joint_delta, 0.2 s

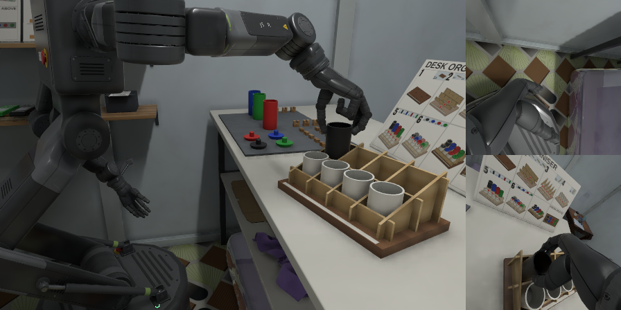R joints 109 102 -107 107 53 -64 61, 385 -603 902, 6 -1 -100, 70 -71 5, 47, tips 15 15 124, 24 77 125, 6 77 125, -10 43 56, -22 42 51. L joints -20 4 4 66 58 -21 50, 218 192 410, 46 -74 -48, -18 -61 77, 96, tips 15 12 123, 21 -106 124, 4 -106 125, -13 -107 122, -28 -104 102. Torso joints 246. Base. Camera -211 -1010 1091, 56 75 -34, 80 -60 -1

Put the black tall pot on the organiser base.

R483497480498481530526485t501515498i499492499m500493498r500500500l501499501 Lt500500500i500500500m500500500 B500500500
